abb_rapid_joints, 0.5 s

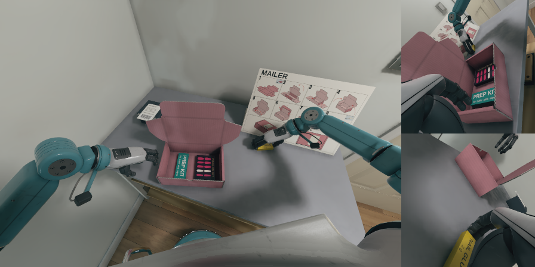R joints 28 61 -36 81 102 -62 -92, 443 -381 16, 17 -2 -98, 13 99 0, 71, tips 15 5 125, 21 90 126, 4 91 125. L joints 25 44 -32 130 60 -71 -18, 379 130 129, 11 -5 -99, -34 93 -9, 60, tips 15 -9 124, 21 -84 125, 4 -84 125. Torso joints 331. Base. Camera 134 -15 581, 61 -12 -78, -19 -98 0
T_ROB_R: MoveAbsJ [28.4,60.6,-35.7,80.7,102.1,-61.6,-91.6], vmax, fine, tool0;
T_ROB_R: g_MoveTo 70.8;
T_ROB_R: Set_thumb [15.4,4.8,124.7];
T_ROB_R: Set_index [21.0,90.4,125.7];
T_ROB_R: Set_middle [4.1,90.8,125.3];
T_ROB_L: MoveAbsJ [25.3,43.7,-31.5,129.6,60.0,-71.2,-18.5], vmax, fine, tool0;
T_ROB_L: g_MoveTo 59.9;
T_ROB_L: Set_thumb [14.7,-9.1,124.3];
T_ROB_L: Set_index [21.1,-84.2,125.4];
T_ROB_L: Set_middle [4.4,-83.9,125.0];
Set_torso [331.2];
Set_base [0.0,0.0,0.0];

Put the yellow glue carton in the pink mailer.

T_ROB_R: MoveAbsJ [30.2,66.1,-33.2,88.4,103.6,-64.9,-84.7], vmax, fine, tool0;
T_ROB_R: g_MoveTo 55.2;
T_ROB_R: Set_thumb [15.5,14.6,124.4];
T_ROB_R: Set_index [21.2,83.6,125.5];
T_ROB_R: Set_middle [4.1,86.9,124.4];
T_ROB_L: g_MoveTo 60.2;
T_ROB_L: Set_thumb [14.7,-9.0,124.3];
T_ROB_L: Set_index [21.0,-84.4,125.4];
T_ROB_L: Set_middle [4.4,-84.1,125.0];
Set_base [0.1,0.1,0.0];
